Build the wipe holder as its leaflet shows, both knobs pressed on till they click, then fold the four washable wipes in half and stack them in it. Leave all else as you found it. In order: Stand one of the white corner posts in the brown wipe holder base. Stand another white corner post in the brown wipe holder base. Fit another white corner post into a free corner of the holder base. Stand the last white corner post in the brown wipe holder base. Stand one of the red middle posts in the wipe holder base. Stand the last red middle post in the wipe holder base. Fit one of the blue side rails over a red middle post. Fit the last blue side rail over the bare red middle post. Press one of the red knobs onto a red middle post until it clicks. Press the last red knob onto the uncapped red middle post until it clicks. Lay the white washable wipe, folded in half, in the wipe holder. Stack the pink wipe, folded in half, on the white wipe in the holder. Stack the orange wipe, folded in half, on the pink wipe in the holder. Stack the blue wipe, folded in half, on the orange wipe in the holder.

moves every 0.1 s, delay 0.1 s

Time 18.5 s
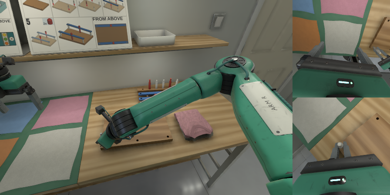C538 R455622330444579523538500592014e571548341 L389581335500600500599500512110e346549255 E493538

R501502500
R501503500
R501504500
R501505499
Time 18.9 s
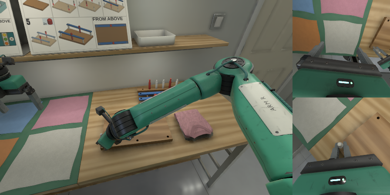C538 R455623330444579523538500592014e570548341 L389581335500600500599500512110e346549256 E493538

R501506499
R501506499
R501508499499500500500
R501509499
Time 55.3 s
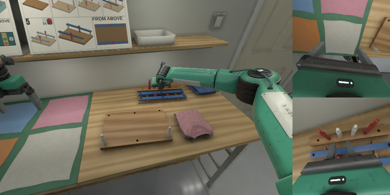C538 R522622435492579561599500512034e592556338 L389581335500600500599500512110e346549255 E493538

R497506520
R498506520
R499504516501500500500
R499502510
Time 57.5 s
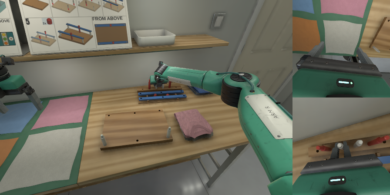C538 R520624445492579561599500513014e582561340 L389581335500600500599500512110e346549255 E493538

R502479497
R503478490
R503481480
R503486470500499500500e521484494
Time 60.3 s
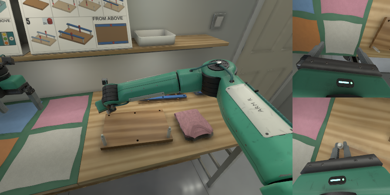C538 R449617375463579549580500560014e560550341 L389581335500600500599500512110e346549255 E493538

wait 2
R501501500
R502504500
R502505500
R502505500
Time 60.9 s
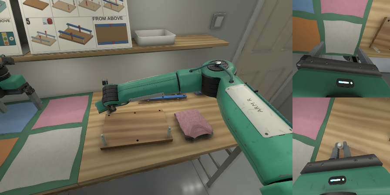C538 R449618375463579549580500560014e560551341 L389581335500600500599500512110e346549255 E493538

R501505500
R501504499
R501504499
R501504499
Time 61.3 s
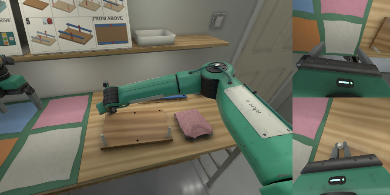C538 R449621375463579549580500560014e559552341 L389581335500600500599500512110e346549255 E493538

R501505499
R501505499
R501505499
R501504499
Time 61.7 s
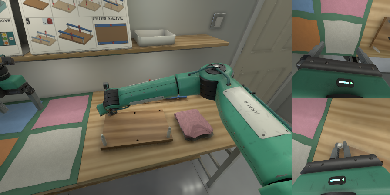C538 R449623375463579549580500560014e559554342 L389581335500600500599500512110e346549255 E493538

R501503499
R501502499
R501501499500500499500
hold
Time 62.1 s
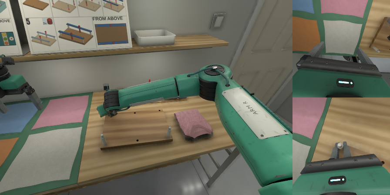C538 R449624376462578549580500560014e559555342 L389581335500600500599500512110e346549255 E493538

hold
hold
R501499499500500500500
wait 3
R501499499500500500519
hold
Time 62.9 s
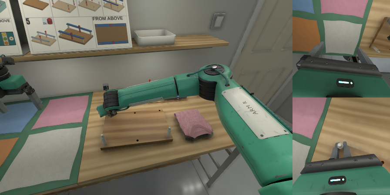C538 R449624375463579549580499560014e559554342 L389581335500600500599500512110e346549255 E493538

hold
hold
hold
hold
R506493489500500501500
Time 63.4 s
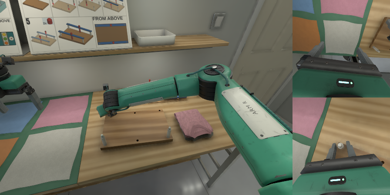C538 R449624375463579549580499560033e558554342 L389581335500600500599500512110e346549255 E493538

R513486479
R522481478
R529480486500502500500
R538482501500506500500
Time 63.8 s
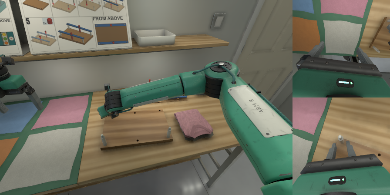C538 R454620369463579549580500560033e564551342 L389581335500600500599500512110e346549255 E493538

R545487514499510500500
R550491522500512500500
R550494524500512500500
R546497524500510500500
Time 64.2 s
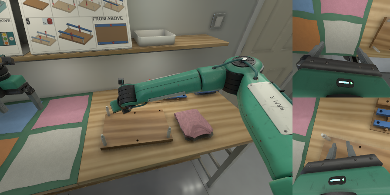C538 R471614374469579553586500550033e578547340 L389581335500600500599500512110e346549255 E493538

R544499525500509500500
R543500527500509500500
R542500528500509500500
R541500529500508500500
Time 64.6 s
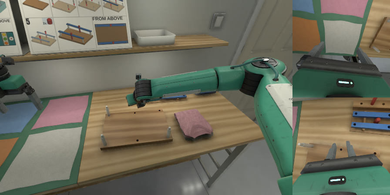C538 R489614384476579557593500538033e591547338 L389581335500600500599500512110e346549255 E493538

R540501530500507500500e520499493
R539501532500507500500e517501494
R539501534500507500500e514503495
R539503536500507500500
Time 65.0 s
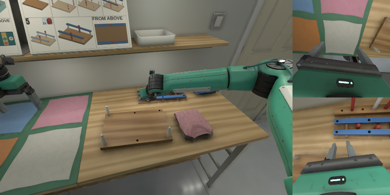C538 R505615397482579559596501528033e600547335 L389581335500600500599500512110e346549255 E493538

R537503537500506500500
R535504538501506500500
R534505539501505500500
R534507541500505500500
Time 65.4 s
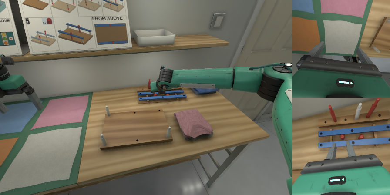C538 R520616413488579560598501519033e604550333 L389581335500600500599500512110e346549255 E493538

R531506541500504500500
R524506534
R517505523501502500500
R509502512
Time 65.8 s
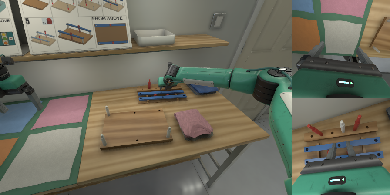C538 R532620430491579560599500514033e603554334 L389581335500600500599500512110e346549255 E493538

hold
hold
hold
hold
hold
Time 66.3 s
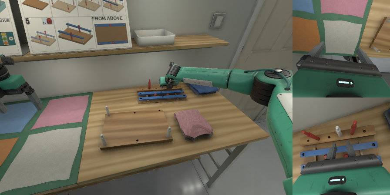C538 R534620433492579561599500512033e602555334 L389581335500600500599500512110e346549255 E493538

R500499499
hold
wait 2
R500501504
R499503509
